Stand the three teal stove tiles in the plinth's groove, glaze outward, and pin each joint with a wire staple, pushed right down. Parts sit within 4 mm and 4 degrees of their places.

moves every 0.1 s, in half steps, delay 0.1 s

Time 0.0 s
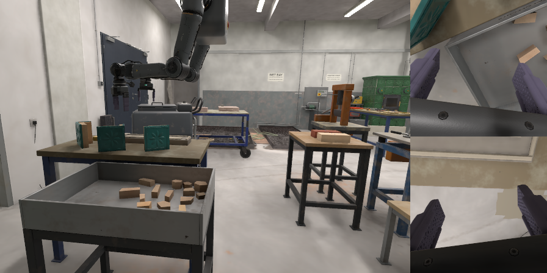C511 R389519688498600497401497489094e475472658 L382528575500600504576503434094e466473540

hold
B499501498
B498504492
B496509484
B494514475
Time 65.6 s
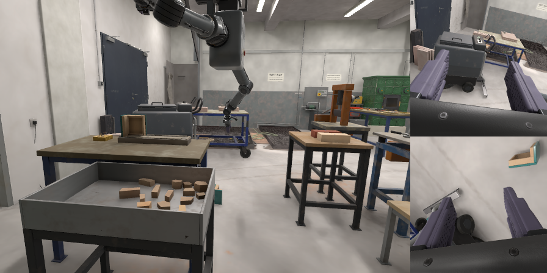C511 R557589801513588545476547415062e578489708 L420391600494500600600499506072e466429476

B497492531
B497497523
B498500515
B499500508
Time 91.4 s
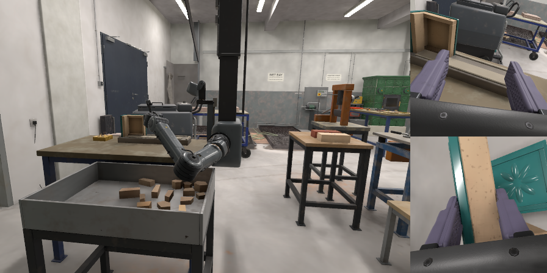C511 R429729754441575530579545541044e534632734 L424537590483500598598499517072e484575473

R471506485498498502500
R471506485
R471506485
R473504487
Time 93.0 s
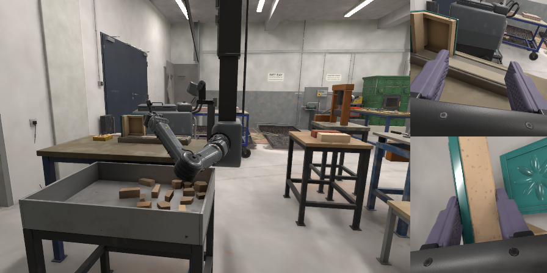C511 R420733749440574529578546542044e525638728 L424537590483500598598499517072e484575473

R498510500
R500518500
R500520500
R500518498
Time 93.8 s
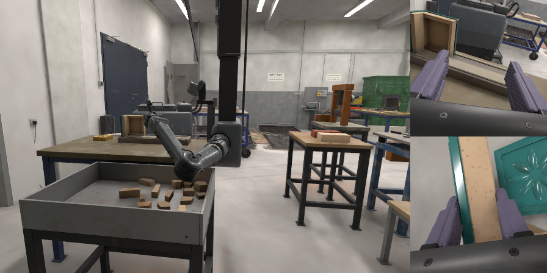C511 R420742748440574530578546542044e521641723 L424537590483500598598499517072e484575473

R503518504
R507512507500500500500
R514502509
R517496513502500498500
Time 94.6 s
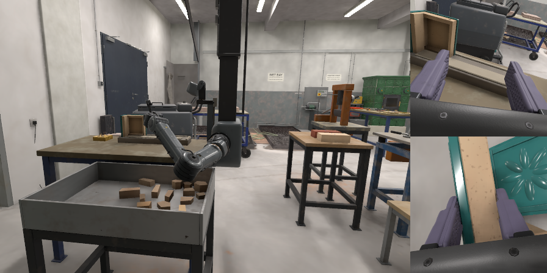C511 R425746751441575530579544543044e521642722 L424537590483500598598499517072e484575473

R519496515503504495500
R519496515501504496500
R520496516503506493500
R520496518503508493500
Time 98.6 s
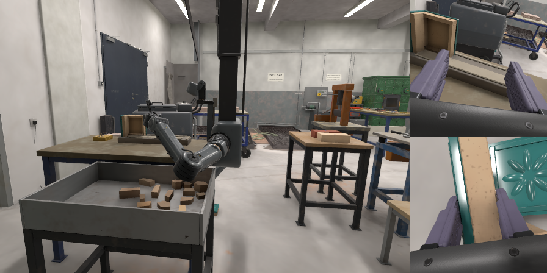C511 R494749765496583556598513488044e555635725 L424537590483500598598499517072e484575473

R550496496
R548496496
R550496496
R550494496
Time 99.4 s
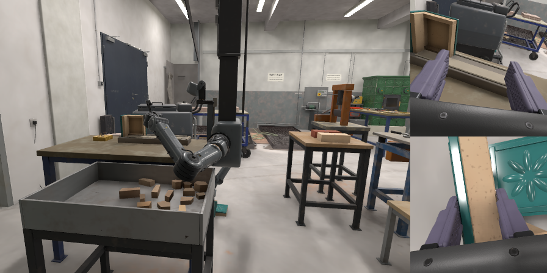C511 R516749763497583556598513487044e566628727 L424537590483500598598499517072e484575473

R551494502500514498500
R554496504500516498500
R554496504500520498500
R554494504500522498500e527500480
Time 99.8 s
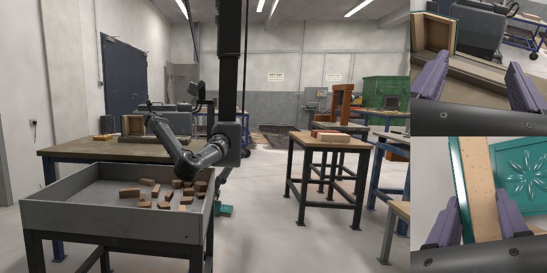C511 R527749763504583556596512476044e571626725 L424537590483500598598499517072e484575473

R553494502500522500500
R555496499500522500500
R555496497500522500500
R552494496500522498500
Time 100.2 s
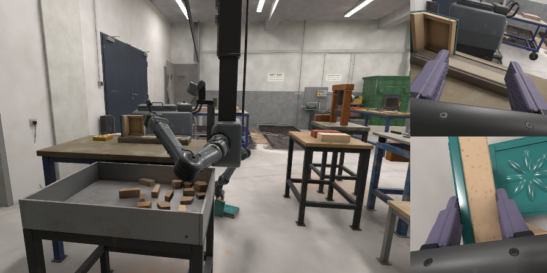C511 R537749763512583554592512462044e577626721 L424537590483500598598499517072e484575473

R552494494500522498500
R551494490500522500500
R551496488502522500500
R552496485500522498500
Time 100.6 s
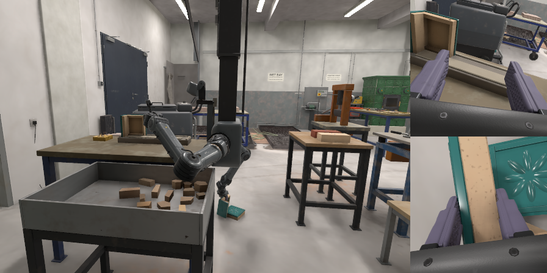C511 R550749761522583551583512445044e581626716 L424537590483500598598499517072e484575473

R550494484500522500500
R549494482500522500500
R549496480500522500500
R549496480500522498500
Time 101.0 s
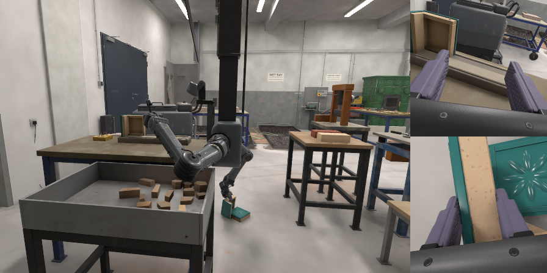C511 R561749757531583547572512432044e586626711 L424537590483500598598499517072e484575473

R545494481500520498500
R537494482500518500500
R520494490
R506496499500504500500
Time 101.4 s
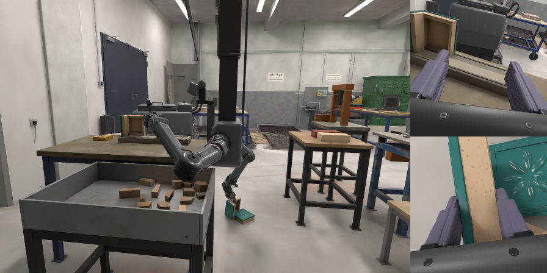C511 R569749753537583542562512423044e589626705 L424537590483500598598499517072e484575473

hold
R498494502
R502494500
R518494488500508500500
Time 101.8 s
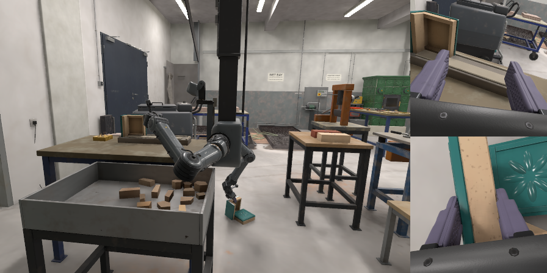C511 R570749752537583542561512421044e589626705 L424537590483500598598499517072e484575473

R532496475500516500500
R542496467498522498500
R544496465498522498500
R540496465500522500500
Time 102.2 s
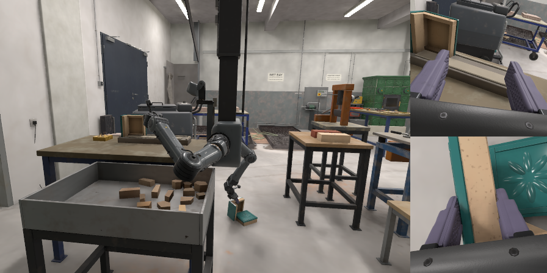C511 R576749747542583536551512415044e591626700 L424537590483500598598499517072e484575473

R536496466500522500500
R534494467500522500500
R534494465500522500500
R533496461500522500500
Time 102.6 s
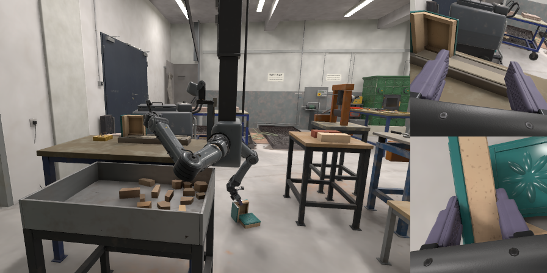C511 R583749740547583530538512408044e594626693 L424537590483500598598499517072e484575473

R532496457500520498500
R528496458500520498500
R526496458498522500500
R524496458498522500500
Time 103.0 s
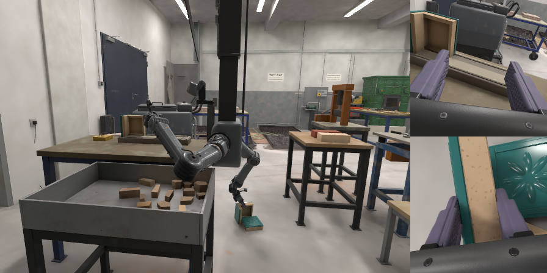C511 R591749730552583521520512403044e596627685 L424537590483500598598499517072e484575473

R522494457500520500500
R520494455500520500500
R519496453500522500500
R517496452500520500500
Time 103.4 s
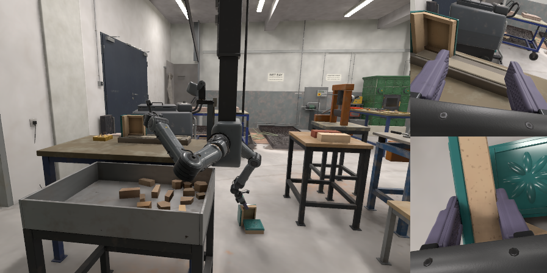C511 R596749721554583512504512401044e596627677 L424537590483500598598499517072e484575473

R513496453500518500500
R509496451498516500500
R506496450498512500500
R504496448500508500500
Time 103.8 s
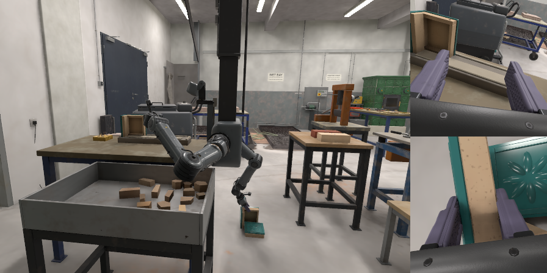C511 R598749710555583505491512401044e596627669 L424537590483500598598499517072e484575473

R500494447500506500500
R497494445
R494496448
R494496450
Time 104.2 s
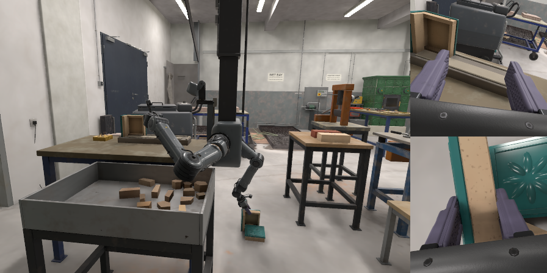C511 R598749698556583504488513402044e598624664 L424537590483500598598499517072e484575473

R494496450
R494496448e503494483
R493496446
R493496444
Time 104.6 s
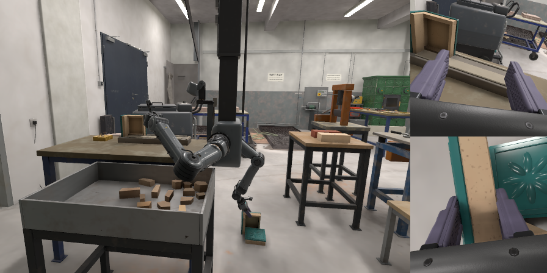C511 R597749687556583504488513402044e599623662 L424537591483500598598499517072e484575473

R493496446
R494496448
R494496448
R494496448
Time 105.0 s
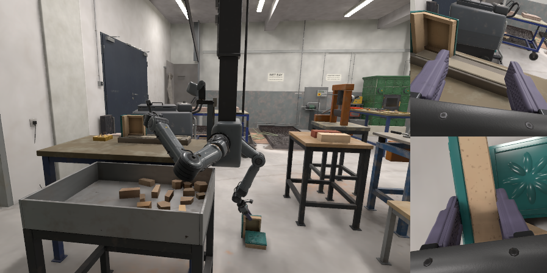C511 R595749677556583504488513402044e600621661 L424537590483500598598499517072e484575473

R496496448
R495496446
R493496446
R493494446
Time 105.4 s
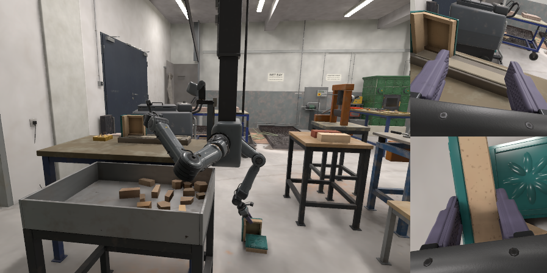C511 R594749665556583504488513402044e599622660 L424537591483500598598499517072e484575473

R491494447
R493496446
R494496448
R496494448
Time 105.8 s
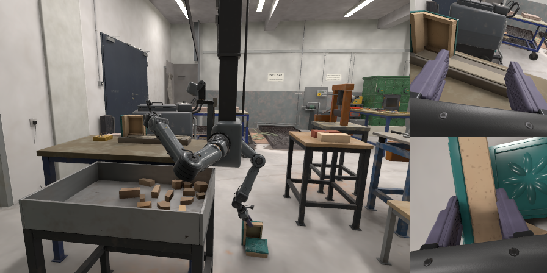C511 R592749653556583504488513402044e598623659 L424537591483500598598499517072e484575473

R493496446498502498500
R494496450
R495494462
R499490494496500501500
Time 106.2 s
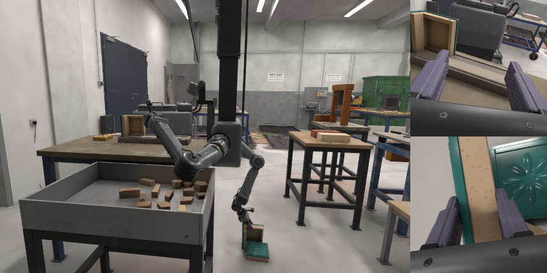C511 R591749643556583503488512402044e596625656 L424537590483500598598499517072e484575473

R504486528496500501500
R510482549498502500500
R513484553498502500500
R515486552496504501500
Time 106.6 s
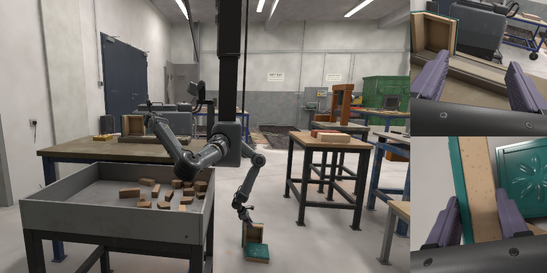C511 R592747646556583501487510401044e598622657 L424537590483500598598499517072e484575473

R516490552498506500500
R524492558498508500500
R532494567498510500500
R537494574498514500500
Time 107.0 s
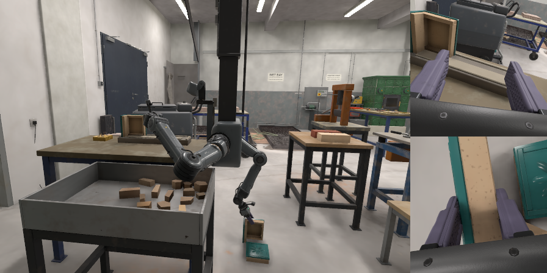C511 R597746660555584495481506402044e601618655 L424537590483500598598499517072e484575473

R537494574498514500500
R537494572498512500500e494510499
R536496570498512500500e492518512
R537494572498512500500e488524513
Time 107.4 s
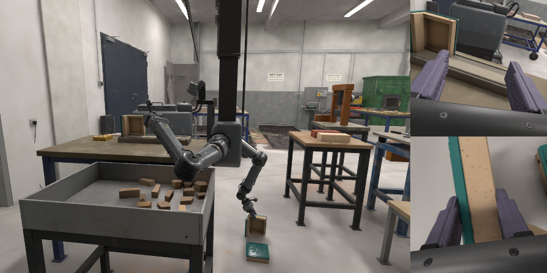C511 R605746675553584487471503404044e599618651 L424537590483500598598499517072e484575473

R534494567498512500500
R527496556498510500500
R520502541498506500500
R511508522
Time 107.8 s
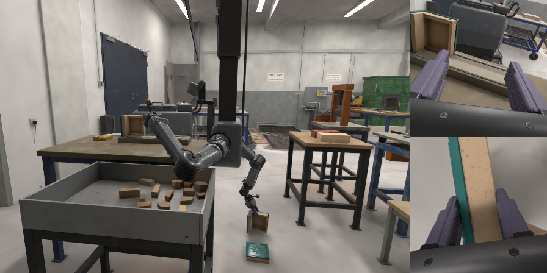C511 R612746688551584480463501407044e596624653 L424537591483500598598499517072e484575473

R504512511500502500500
R501508504
hold
R500494502
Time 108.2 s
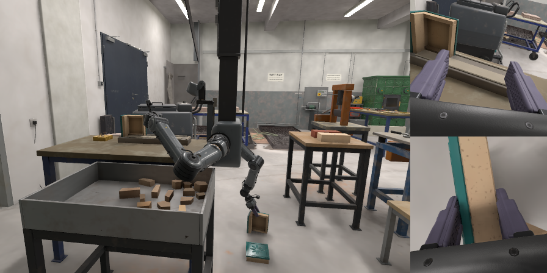C511 R613749690551584480462501408044e595627657 L424537590483500598598499517072e484575473

hold
hold
hold
R502496500498500500500
hold
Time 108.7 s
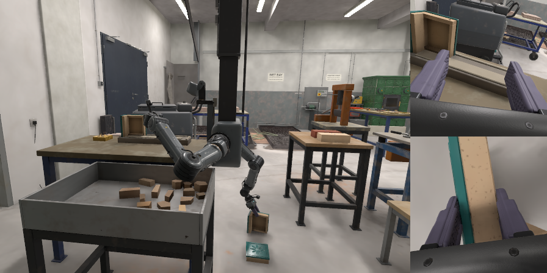C511 R613749690551584480462501407044e595627657 L424537590483500598598499517072e484575473

R502496500
hold
hold
hold
